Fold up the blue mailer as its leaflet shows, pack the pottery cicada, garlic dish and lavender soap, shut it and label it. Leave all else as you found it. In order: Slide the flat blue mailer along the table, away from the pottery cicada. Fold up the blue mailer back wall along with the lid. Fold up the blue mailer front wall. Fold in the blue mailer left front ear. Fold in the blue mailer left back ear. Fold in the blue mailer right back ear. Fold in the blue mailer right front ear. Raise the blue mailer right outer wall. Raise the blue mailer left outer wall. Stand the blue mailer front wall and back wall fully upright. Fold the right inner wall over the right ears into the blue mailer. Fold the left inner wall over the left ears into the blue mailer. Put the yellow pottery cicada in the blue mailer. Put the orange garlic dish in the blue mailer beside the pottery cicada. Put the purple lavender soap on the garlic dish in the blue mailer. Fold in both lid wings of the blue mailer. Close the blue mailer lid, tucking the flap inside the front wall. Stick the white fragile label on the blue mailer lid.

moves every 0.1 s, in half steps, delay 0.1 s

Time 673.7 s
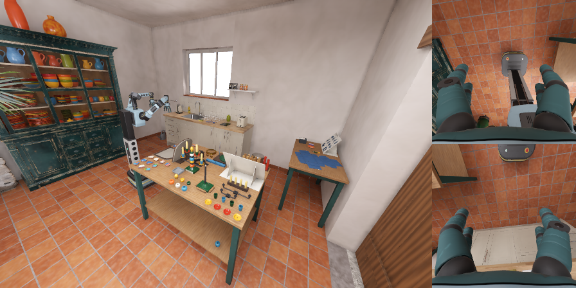C523 R304618858500600500423500563112t519434631i519566631m481566631r481434631e302578783 L230613899500600500577500436112t519566631i519434631m481434631r481566631e156574887

B541505471
B543505470
B545505468
B547505467
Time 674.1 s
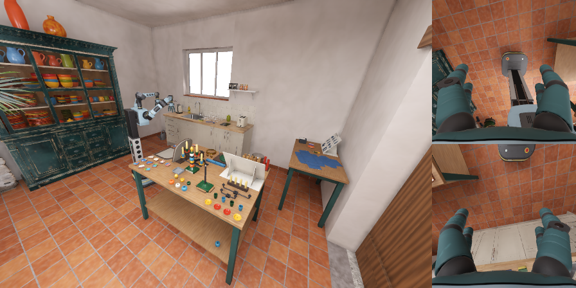C523 R320618864500600500429500570112t519434631i519566631m481566631r481434631e311578789 L250613911500600500571500430112t519566631i519434631m481434631r481566631e175574905

B549505466
B550505465
B551505464
B552505463
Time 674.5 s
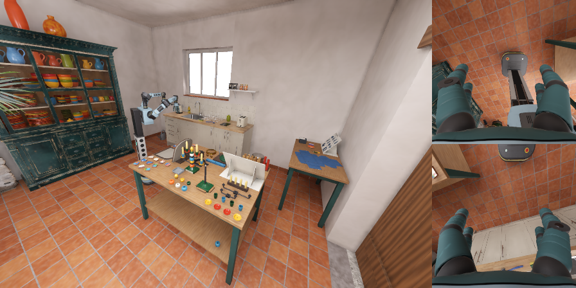C523 R340618868500600500436500577112t519434631i519566631m481566631r481434631e323578794 L274613923500600500564500423112t519566631i519434631m481434631r481566631e199574924

B554505462
B555506461
B556506460
B557506460
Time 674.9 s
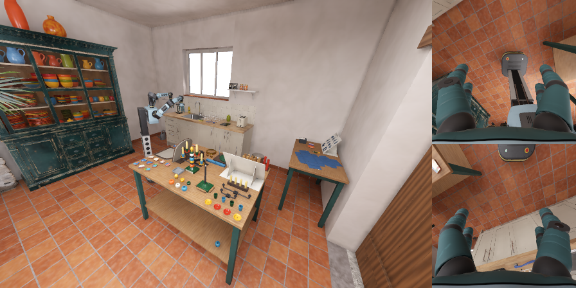C523 R361618870500600500446500584112t519434631i519566631m481566631r481434631e336578799 L303613932500600500554500416112t519566631i519434631m481434631r481566631e228574942

B558506460
B559506459
B560505458
B560505457
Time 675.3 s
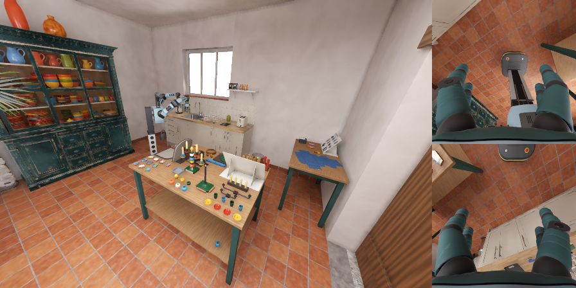C523 R385618870500600500456500590112t519434631i519566631m481566631r481434631e351578803 L334613939500600500544500410112t519566631i519434631m481434631r481566631e262574958

B560506457
B561506457
B561506457
B561506457
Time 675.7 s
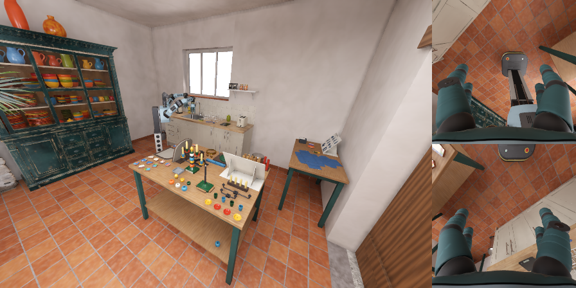C523 R409618867500600500468500595112t519434631i519566631m481566631r481434631e367578804 L368613941500600500531500405112t519566631i519434631m481434631r481566631e299574970

B561506457
B561506457
B561506457
B561506458
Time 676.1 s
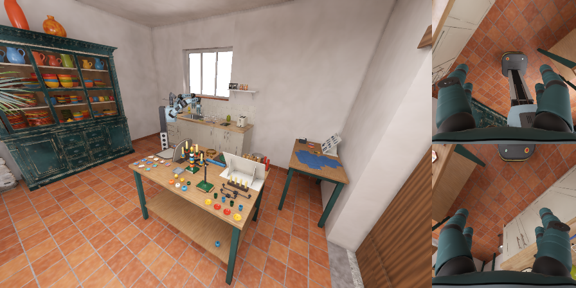C523 R434618860500600500481500598112t519434631i519566631m481566631r481434631e383578803 L402613939500600500519500402112t519566631i519434631m481434631r481566631e337574977

B560505458
B559505458
B559506458
B559506459
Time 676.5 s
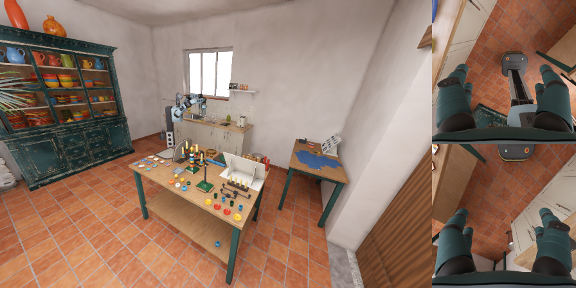C523 R456619851500600500494500600112t519434631i519566631m481566631r481434631e399578801 L436613933500600500506500400112t519566631i519434631m481434631r481566631e376574979

B558506460
B556505460
B555505460
B555505462
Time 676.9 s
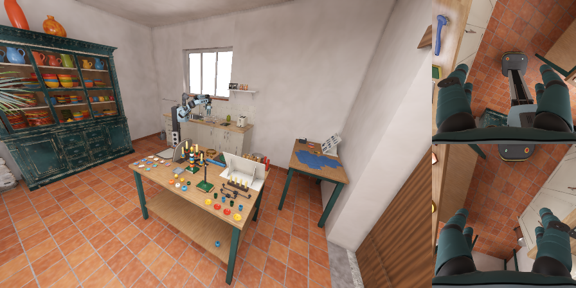C523 R477619839500600500506500600112t519434631i519566631m481566631r481434631e414578796 L467613923500600500493500400112t519566631i519434631m481434631r481566631e413574976

B554506463
B552506463
B550505464
B549505466
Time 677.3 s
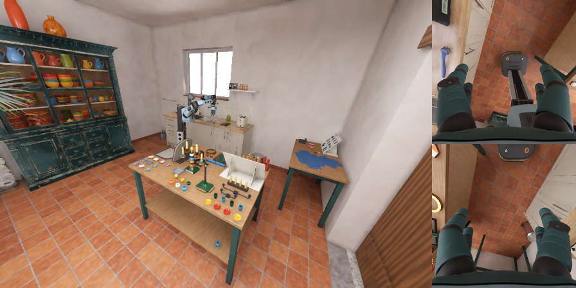C523 R494619825500600500518500598112t519434631i519566631m481566631r481434631e427578791 L494613910500600500482500402112t519566631i519434631m481434631r481566631e447574969

B547505467
B546505467
B544505469
B542505470
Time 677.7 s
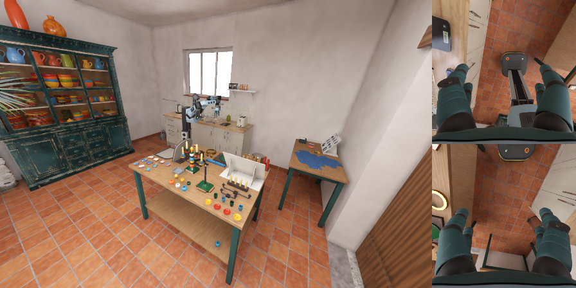C523 R508618812500600500528500596112t519434631i519566631m481566631r481434631e438578784 L517613897500600500472500404112t519566631i519434631m481434631r481566631e476574960

B540504471
B539504473
B537504475
B535504476
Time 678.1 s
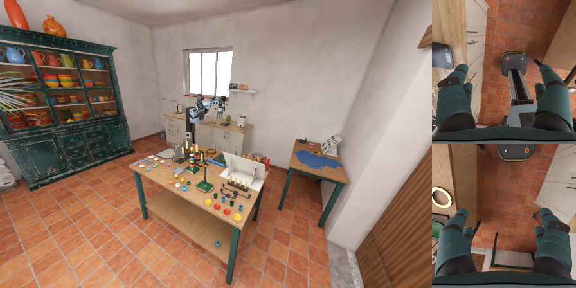C523 R519618799500600500536500593112t519434631i519566631m481566631r481434631e446578778 L535613883500600500464500407112t519566631i519434631m481434631r481566631e500574949

B532503477
B530503479
B528503480
B525503482
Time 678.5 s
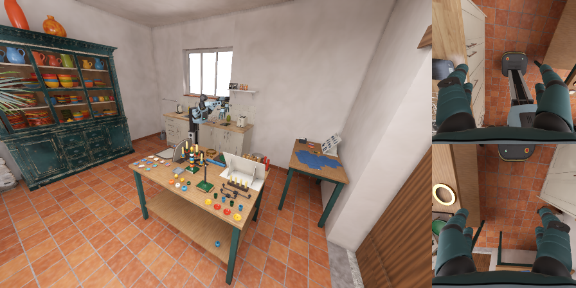C523 R527619788500600500543500590112t519434631i519566631m481566631r481434631e453578772 L549613871500600500457500410112t519566631i519434631m481434631r481566631e518574940

B523503484
B521503485
B518503487
B516502489
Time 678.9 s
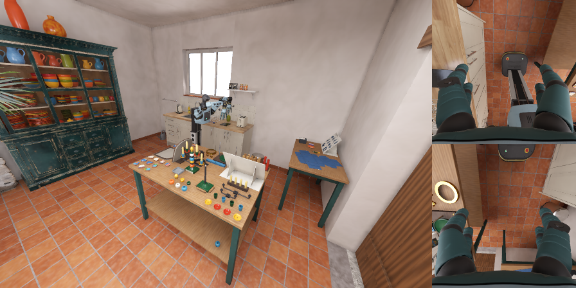C523 R533618780500600500547500588112t519434631i519566631m481566631r481434631e458578768 L558613861500600500453500412112t519566631i519434631m481434631r481566631e531574932

B513501491
B511501492
B508501494
B506501496
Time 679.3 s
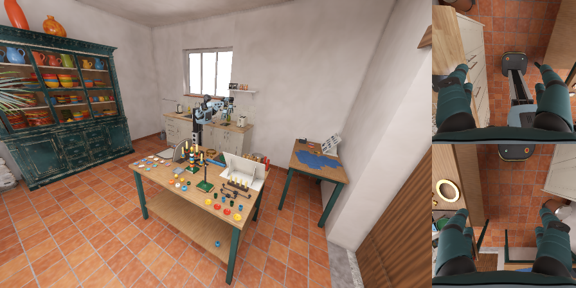C523 R535619775500600500550500587112t519434631i519566631m481566631r481434631e460578765 L564613856500600500450500413112t519566631i519434631m481434631r481566631e539574927

B503501498
B502500499
B503500500
B506501500
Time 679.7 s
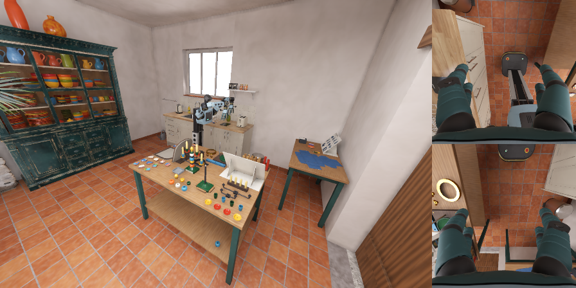C523 R536618774500600500551500586112t519434631i519566631m481566631r481434631e461578765 L565613854500600500449500414112t519566631i519434631m481434631r481566631e541574925

B511501500
B515501500
B519501501
B522502501
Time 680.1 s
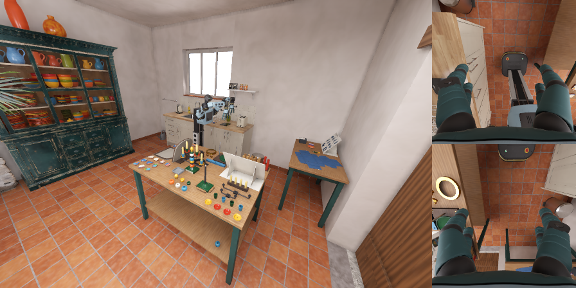C523 R540618772500600500551500586112t519434631i519566631m481566631r481434631e465578763 L569613852500600500449500414112t519566631i519434631m481434631r481566631e545574923

B526502501
B530503501
B533503501
B536503501
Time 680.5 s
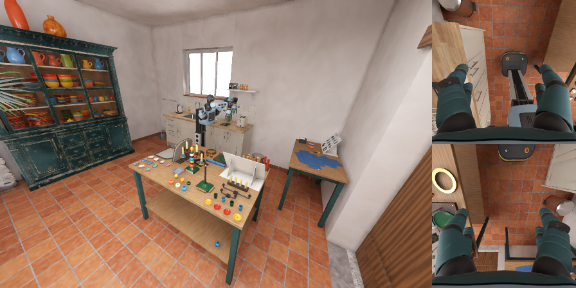C523 R550618768500600500550500586112t519434631i519566631m481566631r481434631e476578758 L579613848500600500450500414112t519566631i519434631m481434631r481566631e555574919

B539503501
B542503501
B545503501
B547504501
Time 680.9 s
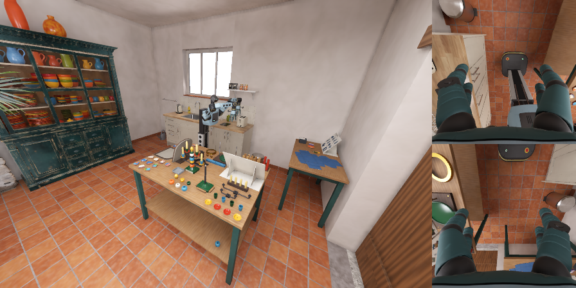C523 R566619761500600500550500587112t519434631i519566631m481566631r481434631e491578751 L594613841500600500450500414112t519566631i519434631m481434631r481566631e570574912

B549504501
B551504501
B554504502
B555505502
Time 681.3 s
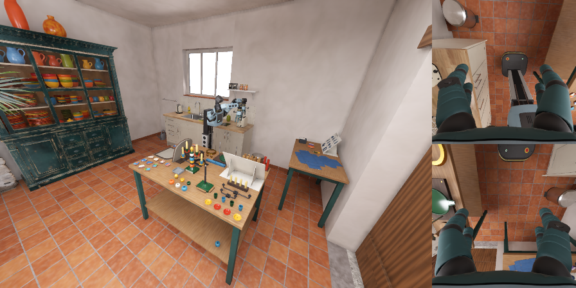C523 R586618752500600500550500587112t519434631i519566631m481566631r481434631e511578741 L614613832500600500450500413112t519566631i519434631m481434631r481566631e589574903

B556505501
B557505501
B559504502
B559504502
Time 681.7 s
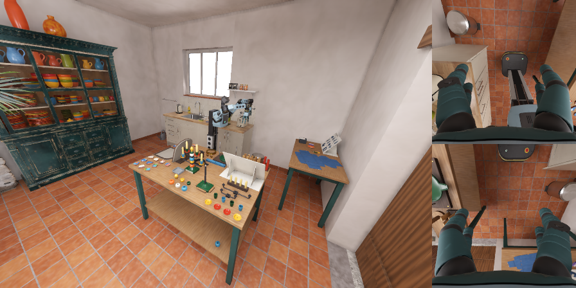C523 R609619742500600500549500587112t519434631i519566631m481566631r481434631e534578731 L636613822500600500450500413112t519566631i519434631m481434631r481566631e611574893

B559505502
B559505501
B558505501
B558505502
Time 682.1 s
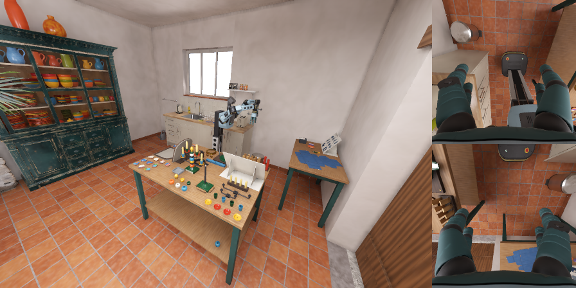C523 R633619731500600500549500587112t519434631i519566631m481566631r481434631e558578720 L660613811500600500451500413112t519566631i519434631m481434631r481566631e634574882

B557505502
B556504502
B555504501
B553504501
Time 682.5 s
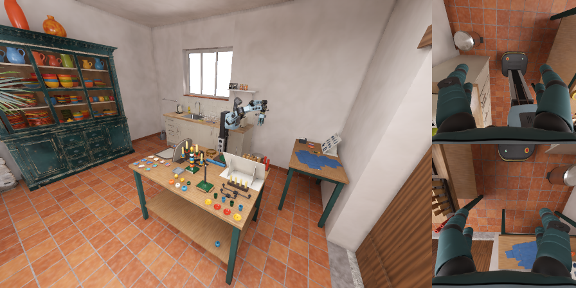C523 R656619721500600500548500587112t519434631i519566631m481566631r481434631e581578710 L683613802500600500451500413112t519566631i519434631m481434631r481566631e657574872

B551504501
B549504502
B547504502
B545504501
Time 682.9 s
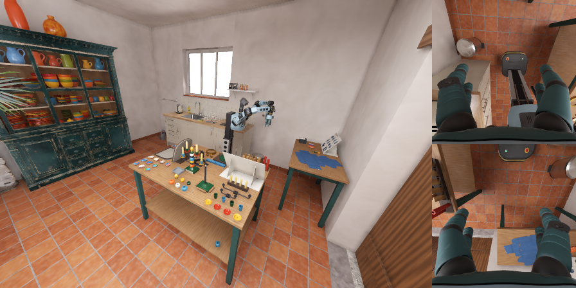C523 R677619712500600500548500588112t519434631i519566631m481566631r481434631e602578700 L704613793500600500452500412112t519566631i519434631m481434631r481566631e677574863

B542503501
B539503501
B536503501
B532503501
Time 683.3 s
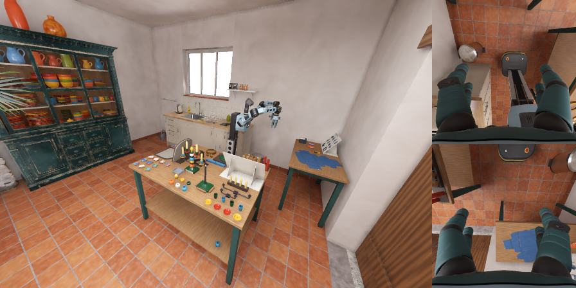C523 R695619705500600500548500588112t519434631i519566631m481566631r481434631e619578693 L721613786500600500452500412112t519566631i519434631m481434631r481566631e694574856

B529502501
B525502501
B522502500
B518502500
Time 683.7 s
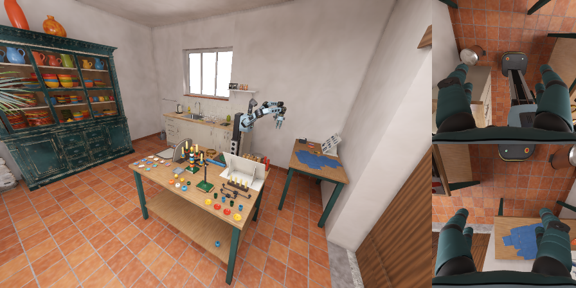C523 R707618700500600500547500588112t519434631i519566631m481566631r481434631e631578688 L733613781500600500452500412112t519566631i519434631m481434631r481566631e706574851

B514501500
B510501501
B507500501
hold
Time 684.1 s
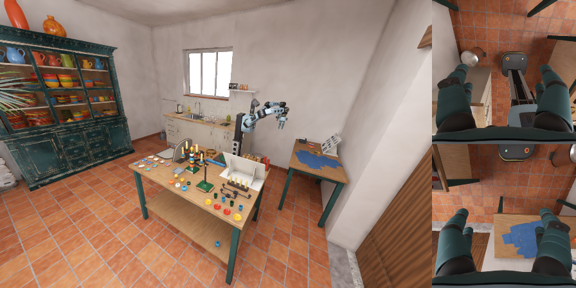C523 R713619697500600500547500588112t519434631i519566631m481566631r481434631e638578685 L739613778500600500452500412112t519566631i519434631m481434631r481566631e712574849

hold
hold
hold
hold
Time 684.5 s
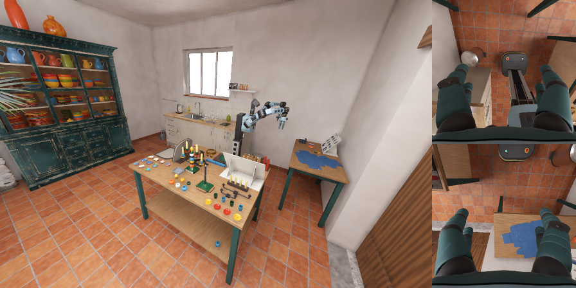C523 R713618697500600500547500588112t519434631i519566631m481566631r481434631e638578685 L739613778500600500452500412112t519566631i519434631m481434631r481566631e712574848

hold
B502501500
B507502501
B514504501
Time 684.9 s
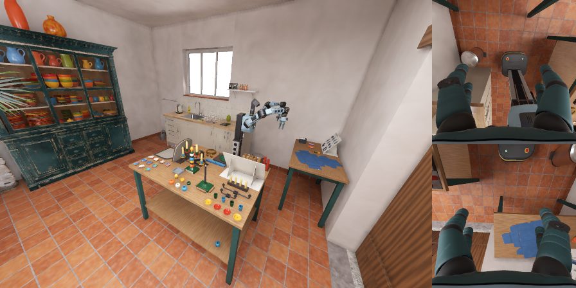C523 R713619697500600500547500588112t519434631i519566631m481566631r481434631e639578685 L739613778500600500452500412112t519566631i519434631m481434631r481566631e713574848

B521507502
B528509503
B534511503
B540513504
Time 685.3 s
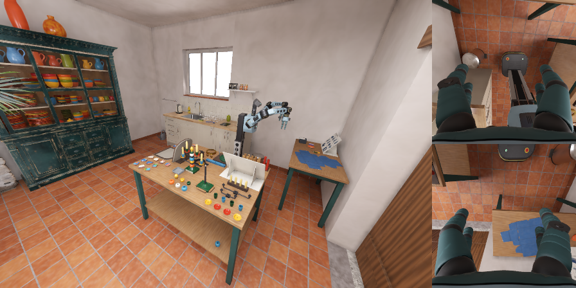C523 R722618696500600500547500588112t519434631i519566631m481566631r481434631e649578683 L748613777500600500453500412112t519566631i519434631m481434631r481566631e721574847

B544514504
B548515505
B551517505
B554518505
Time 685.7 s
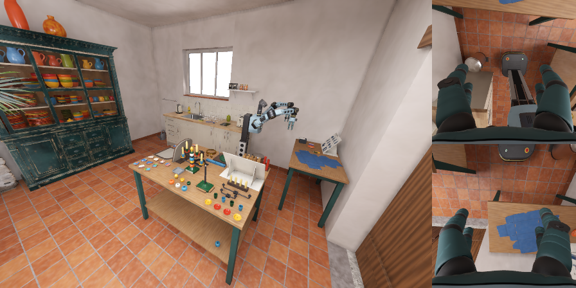C523 R743619693500600500546500589112t519434631i519566631m481566631r481434631e669578680 L768613775500600500454500411112t519566631i519434631m481434631r481566631e740574844

B555518505
B555517505
B554517505
B553517505
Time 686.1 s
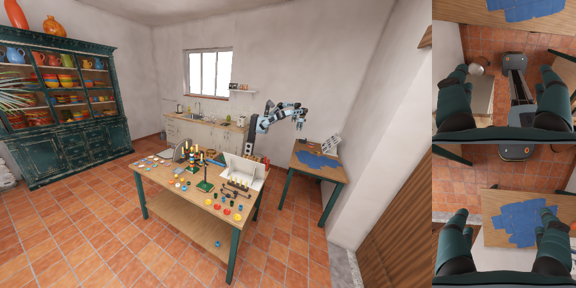C523 R770619691500600500544500590112t519434631i519566631m481566631r481434631e695578676 L793613773500600500456500410112t519566631i519434631m481434631r481566631e763574842

B550516505
B546515504
B542514504
B537512504
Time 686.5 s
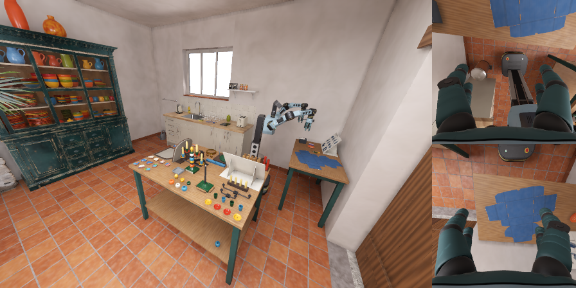C523 R794619689500600500543500590112t519434631i519566631m481566631r481434631e719578673 L816613771500600500457500410112t519566631i519434631m481434631r481566631e785574840

B531510503
B524508502
B517506501
B510503501
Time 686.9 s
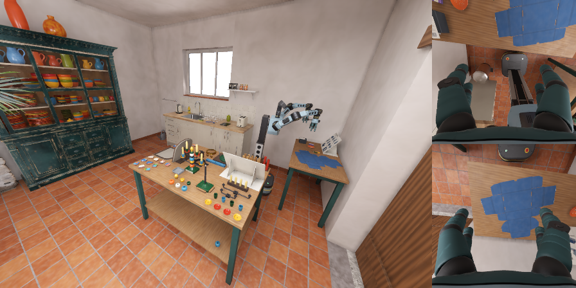C523 R810619688500600500542500591112t519434631i519566631m481566631r481434631e735577671 L831613770500600500458500409112t519566631i519434631m481434631r481566631e799574839

hold
hold
hold
hold
